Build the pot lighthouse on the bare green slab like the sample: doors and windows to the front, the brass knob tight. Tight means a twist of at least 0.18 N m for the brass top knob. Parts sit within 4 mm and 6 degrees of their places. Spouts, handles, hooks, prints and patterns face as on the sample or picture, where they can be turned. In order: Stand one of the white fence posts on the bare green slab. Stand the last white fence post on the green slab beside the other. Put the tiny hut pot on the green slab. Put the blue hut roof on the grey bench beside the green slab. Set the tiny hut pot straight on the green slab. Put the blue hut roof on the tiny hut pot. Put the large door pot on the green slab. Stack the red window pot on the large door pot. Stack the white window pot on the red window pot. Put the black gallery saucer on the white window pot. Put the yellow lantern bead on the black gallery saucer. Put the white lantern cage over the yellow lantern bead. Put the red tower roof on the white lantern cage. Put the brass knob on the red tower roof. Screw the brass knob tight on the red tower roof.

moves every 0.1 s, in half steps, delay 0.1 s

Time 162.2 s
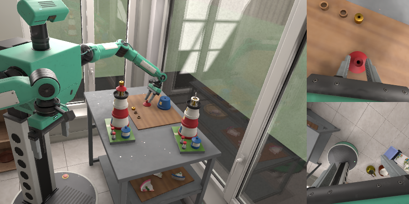C530 R431629395500600500464500407110e348590355 L511724644458586472443499582037e454627655

hold
hold
L499498498500500500479
hold
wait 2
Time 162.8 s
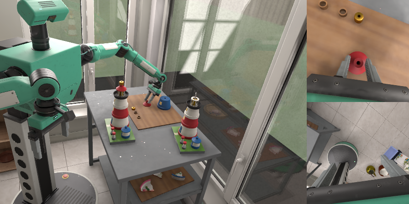C530 R431629394500600500464500407110e348590355 L511724644458586472443499582031e454628655

hold
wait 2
L497496500500500497493
hold
L497498500500500500504
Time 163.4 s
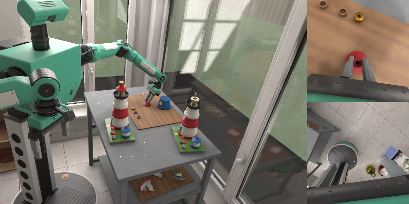C530 R431629395500600500464500407110e348590355 L511724644459587472443500582021e453627655

L497498500
hold
hold
hold
